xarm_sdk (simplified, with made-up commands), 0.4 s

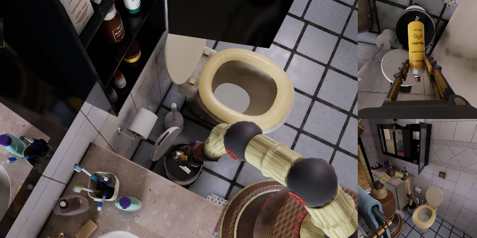R 573 26 382, 36 21 -91, -49 87 0, 43. Camera 397 268 2135, 16 -20 -97, -78 -63 0
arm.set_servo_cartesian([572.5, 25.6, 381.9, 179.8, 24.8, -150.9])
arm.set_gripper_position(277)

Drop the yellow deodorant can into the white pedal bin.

arm.set_servo_cartesian([583.2, 27.8, 360.5, 180.1, 24.8, -150.8])
arm.set_gripper_position(219)
